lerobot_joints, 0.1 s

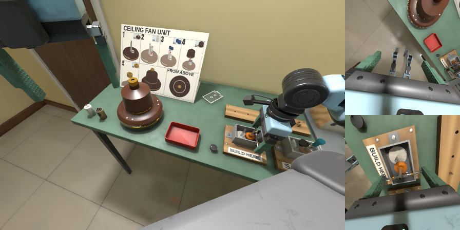R joints 2 95 23 135 89 -84 -6, 344 -379 52, 0 0 -100, 81 -59 0, 99. L joints 152 25 -87 98 -58 101 -102, 425 77 310, 0 0 -100, 0 -100 0, 110. Torso joints 362. Base. Camera 204 -23 441, 63 -20 -75, -30 -95 0
{"right_j1.pos": 2.0, "right_j2.pos": 94.8, "right_j3.pos": 23.3, "right_j4.pos": 135.2, "right_j5.pos": 89.3, "right_j6.pos": -83.5, "right_j7.pos": -6.4, "right_grip.pos": 90, "left_j1.pos": 152.3, "left_j2.pos": 24.5, "left_j3.pos": -86.6, "left_j4.pos": 98.4, "left_j5.pos": -58.2, "left_j6.pos": 101.4, "left_j7.pos": -102.0, "left_grip.pos": 100, "t1.pos": 362.3, "forward.pos": 0.0, "left.pos": 0.0, "turn_left.pos": 0.0}

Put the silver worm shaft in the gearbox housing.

{"right_j1.pos": 1.3, "right_j2.pos": 95.0, "right_j3.pos": 22.8, "right_j4.pos": 135.2, "right_j5.pos": 88.6, "right_j6.pos": -82.6, "right_j7.pos": -6.3, "right_grip.pos": 81, "left_j1.pos": 152.3, "left_j2.pos": 24.5, "left_j3.pos": -86.6, "left_j4.pos": 98.4, "left_j5.pos": -58.2, "left_j6.pos": 101.4, "left_j7.pos": -102.0, "left_grip.pos": 100, "t1.pos": 362.3, "forward.pos": -0.1, "left.pos": -0.2, "turn_left.pos": 0.0}
